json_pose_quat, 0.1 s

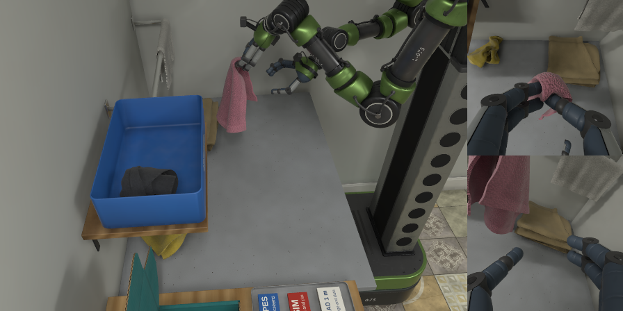R 414 -119 253, 89 -13 -44, 8 -90 42, 58, tips 0 -38 146, 12 37 146, -12 37 146. L 525 -21 384, 57 -5 -82, -9 -100 0, 0, tips 0 7 142, 12 -10 145, -12 -9 144. Base. Camera 574 1041 1001, -1 -73 -68, -100 4 -3
{"right": {"position": [0.414, -0.119, 0.253], "rotation": [0.165, 0.835, 0.145, 0.505], "gripper": 0.058, "thumb": [0.000, -0.038, 0.146], "index": [0.012, 0.037, 0.146], "middle": [-0.012, 0.037, 0.146]}, "left": {"position": [0.525, -0.021, 0.384], "rotation": [0.012, 0.954, -0.042, 0.298], "gripper": 0.000, "thumb": [0.000, 0.007, 0.142], "index": [0.012, -0.010, 0.145], "middle": [-0.012, -0.009, 0.144]}, "base": [0.000, 0.000, 0.000]}

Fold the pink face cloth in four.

{"right": {"position": [0.420, -0.099, 0.266], "rotation": [0.144, 0.841, 0.084, 0.515], "gripper": 0.061, "thumb": [0.000, -0.039, 0.146], "index": [0.012, 0.039, 0.146], "middle": [-0.012, 0.039, 0.146]}, "left": {"position": [0.529, -0.029, 0.385], "rotation": [0.013, 0.953, -0.042, 0.298], "thumb": [0.000, -0.008, 0.133], "index": [0.012, 0.004, 0.139], "middle": [-0.012, 0.005, 0.138]}}
